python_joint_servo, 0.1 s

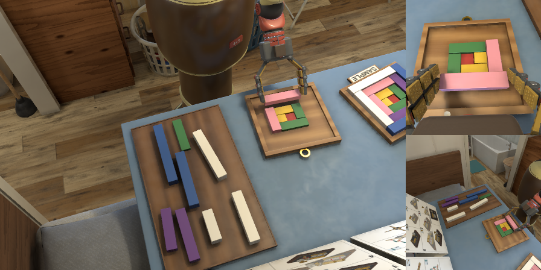R joints -9 20 55 114 31 -52 8, 476 -42 59, 62 -31 -72, -45 -89 -1, 118. Torso joints 398. Camera 966 -683 1046, -46 30 -84, 62 78 -6
arm.servo_j([-0.156, 0.349, 0.967, 1.998, 0.534, -0.910, 0.139])
arm.gripper.move(0.118)
torso.move(0.398)

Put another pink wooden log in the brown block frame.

arm.servo_j([-0.155, 0.358, 0.967, 1.995, 0.529, -0.915, 0.141])
arm.gripper.move(0.108)
torso.move(0.399)
